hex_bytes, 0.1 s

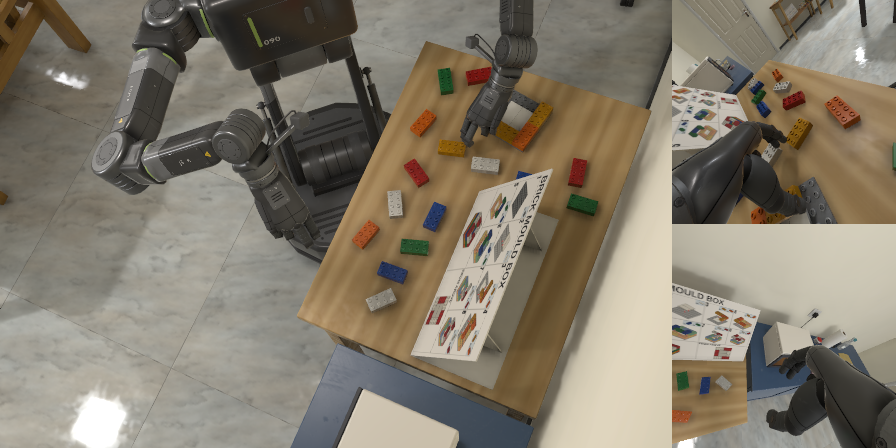R -269 1354 496, 0 100 0, 51 0 -86, 54, tips 15 12 124, 23 81 125, 6 81 125, -10 40 66, -22 39 59. L 81 1744 859, 0 100 0, 62 0 78, 83, tips 15 2 124, 24 -96 125, 7 -96 125, -10 -40 66, -21 -39 59. Base. Camera 1801, -14 93 34, 99 15 0

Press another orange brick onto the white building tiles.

8008008008008008006FB80080080080080080080080080080080080080080080088E7C38098008008001A7800800800800800800800800800800800800800800800800800800
